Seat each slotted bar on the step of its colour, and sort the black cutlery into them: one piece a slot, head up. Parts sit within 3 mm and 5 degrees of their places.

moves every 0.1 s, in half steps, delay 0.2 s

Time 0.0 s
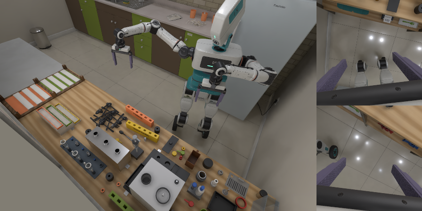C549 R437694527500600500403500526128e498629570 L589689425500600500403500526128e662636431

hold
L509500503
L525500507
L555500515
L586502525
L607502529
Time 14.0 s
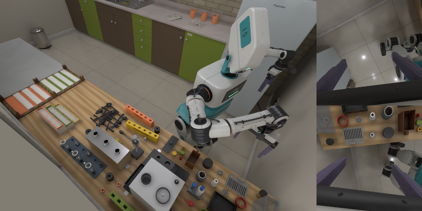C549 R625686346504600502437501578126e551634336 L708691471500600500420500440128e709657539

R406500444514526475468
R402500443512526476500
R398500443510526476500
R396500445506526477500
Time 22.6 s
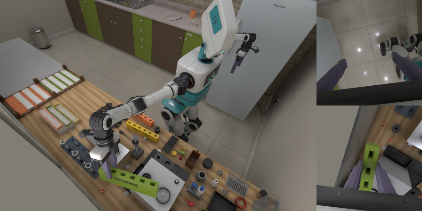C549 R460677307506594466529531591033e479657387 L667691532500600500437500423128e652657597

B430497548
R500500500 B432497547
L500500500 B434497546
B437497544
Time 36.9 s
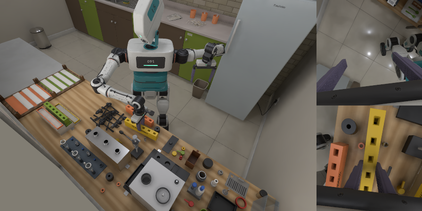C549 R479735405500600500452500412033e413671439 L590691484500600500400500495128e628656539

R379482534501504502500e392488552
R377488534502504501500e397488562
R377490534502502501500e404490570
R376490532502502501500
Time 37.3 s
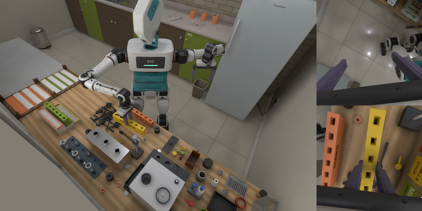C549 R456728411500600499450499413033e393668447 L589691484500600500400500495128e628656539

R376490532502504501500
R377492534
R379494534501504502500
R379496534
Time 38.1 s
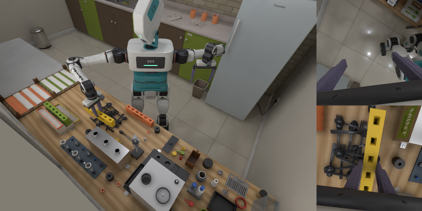C549 R401726425501600500446500416033e360664485 L589691484500600500400500495128e628657539

R379504534501504502500
R378506532501504502500
R378508532
R376508532501502502500
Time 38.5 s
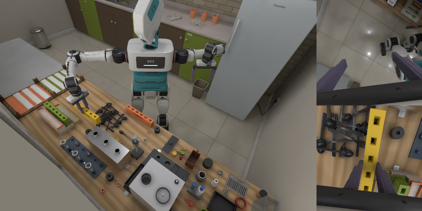C549 R374726432501600500445500417033e356661503 L589691484500600500400500495128e628657539

R377508534501504502500
R380510533e499500525
R393516527499502502500e498504513
R409522523499502502500e499502504
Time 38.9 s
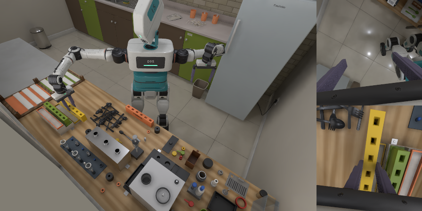C549 R347729439501600501443501418033e355659513 L589691484500600500400500495128e628657539

R442530515e499500498
R473532506501502502500e501502496
R492520500
hold
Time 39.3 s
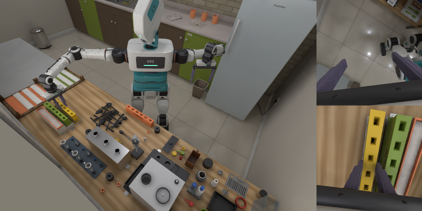C549 R330734443500600500442500419033e355660514 L589691484500600500400500495128e628657539

hold
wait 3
R502494499498500499500
hold
R502498499
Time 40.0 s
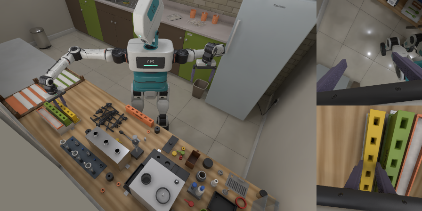C549 R329736443500600500441500419033e355660513 L589691484500600500400500495128e628657539

R502504499
R502510499
R500510500
R500510500
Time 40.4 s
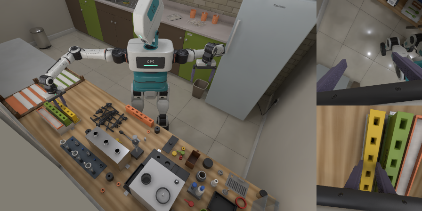C549 R330736443500600499441500419033e355660514 L589691484500600500400500495128e628657539

R500510500
R499510498
R499506498
R500502500
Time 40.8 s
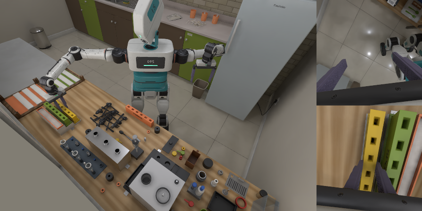C549 R330738443501600499441500419033e355660514 L589691484500600500400500495128e628657539

hold
R498502501500500500500
hold
hold
R500500500
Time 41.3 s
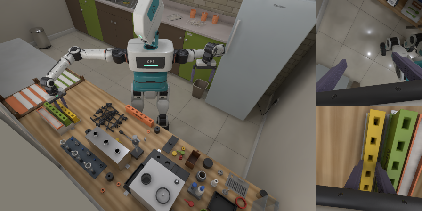C549 R330739443501600500442500419033e355660513 L589691484500600500400500495128e628657539

hold
hold
hold
R500500500500500500510
R500500500500500500508
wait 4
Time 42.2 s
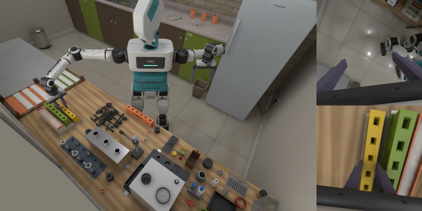C549 R330739443501600500442500419041e355660513 L589691484500600500400500495128e628657539

R500494500
R500480500
R506466498
R520454498498500499500
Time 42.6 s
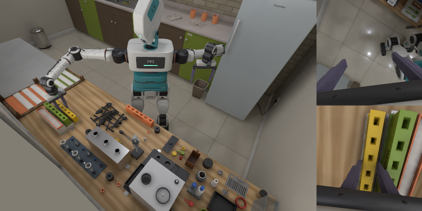C549 R330738443501600500442500419041e355660513 L589691484500600500400500495128e628657539

R547456497496500495500
R584468494495500491500
R612480492493500490517
R622488491492500488500
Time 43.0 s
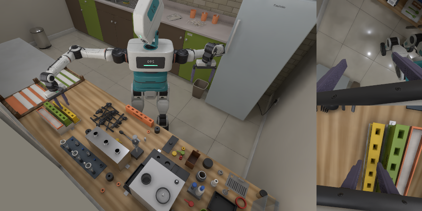C549 R337729443503600497441499419041e355659516 L589691484500600500400500495128e628657539

R627490492492500486500
R626490490492500486500
R626492490492498486500e499506504
R627494492495498489500e498512492
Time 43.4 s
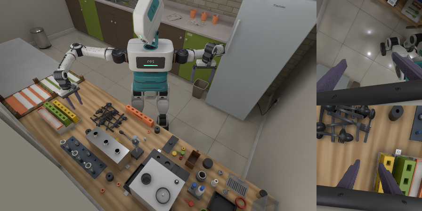C549 R364726441511599491441499419058e355657522 L589691484500600500400500495128e628657539

R628494489496500493500
R628494489
R627496492501500498500
R625498492504500501500
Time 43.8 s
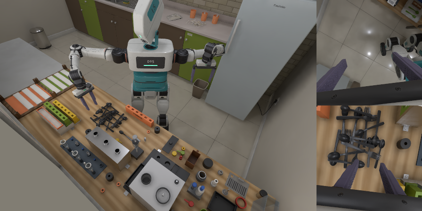C549 R392724439516598487442499419058e355659520 L589691484500600500400500495128e628657539

R624500491506500505500
R624502491507500508500
R622502491509500510500
R620502490512500513500e570512340
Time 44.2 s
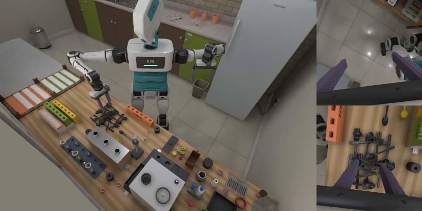C549 R419724438513599490441500419058e356662501 L589691484500600500400500495128e628657539

R620504490513500517500
R621506492514500519500
R621506494514500519500
R619506492514498519500e646498394
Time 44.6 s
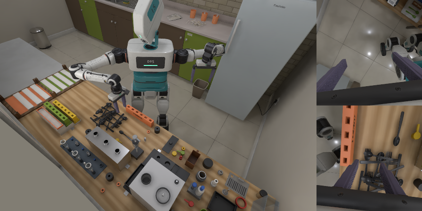C549 R446725436501600499441500419058e372665466 L589691484500600500400500495128e628657539

R617510493516498518500e649476417 Le500502500
R608518493513500517500e641474440
R588526493510500514500
R553530497506498507500
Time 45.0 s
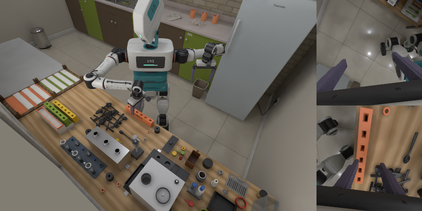C549 R471727434485598511442500419058e404663442 L589691484500600500400500495128e628656539

R523528500
R506516500499500498500
hold
hold
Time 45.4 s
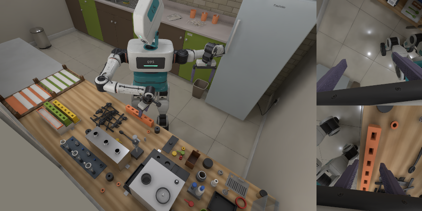C549 R481732434479597515442500419058e421665437 L589691484500600500400500495128e628657539

hold
R499512498
R499524498
R500538500
R500546500
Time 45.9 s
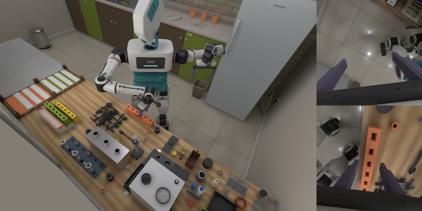C549 R482733434480597515442500419058e421665437 L589691484500600500400500495128e628657539

R500540500
R500528500498500501460
R500516500498500501460
R500506500499500498460
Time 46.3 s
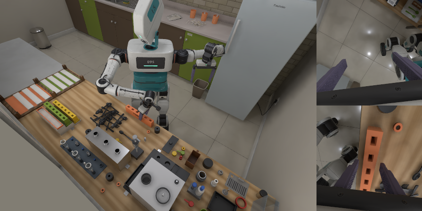C549 R482742434480597515442500419058e422670437 L589691484500600500400500495128e628657539

R500500500499500498460
R500500500500500500490
R500500500500500500490
R500496500500500500490
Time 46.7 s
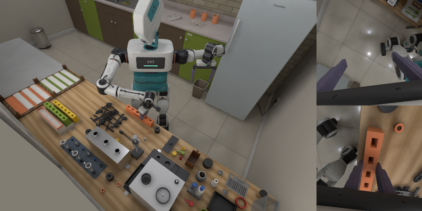C549 R482744434480597514442500419033e421671437 L589691484500600500400500495128e628657539

R500482500
R496464499
R479446498
R455436495
